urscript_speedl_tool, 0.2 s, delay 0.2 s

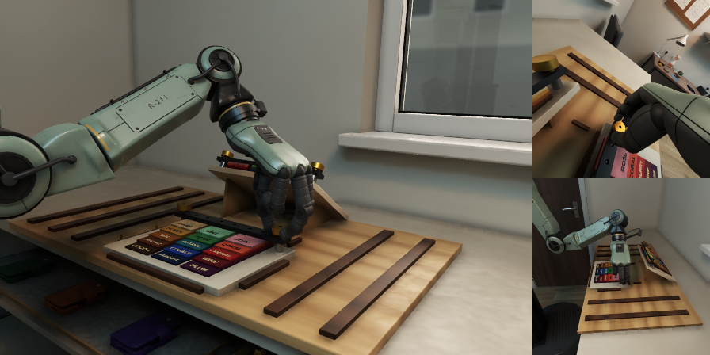R 26 206 662, 0 100 1, 77 0 -64, 19, tips 20 37 149, 31 75 149, 8 76 150, -14 52 68. Camera 277, 0 20 98, 100 -3 0

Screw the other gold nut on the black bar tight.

speedl(in_tool([-0.002, -0.002, 0.002, 0.01, -0.01, -1.48]), a=5)
rq_move(202)
set_thumb([-0.002, -0.015, 0.001])
set_index([0.001, 0.012, 0.001])
set_middle([0.000, 0.010, 0.000])
set_ring([0.000, 0.000, 0.000])
